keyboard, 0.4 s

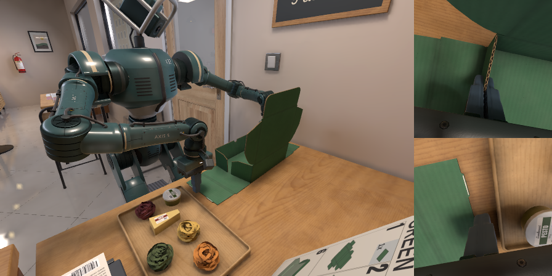R -44 408 526, -1 100 -2, -74 -2 -68, 0. L 300 381 800, 21 95 -23, -75 0 -66, 2. Base. Camera 1235, -1 40 92, 100 2 0

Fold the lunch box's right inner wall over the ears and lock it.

R> a4 f7 w3 L> d1 r18 x2
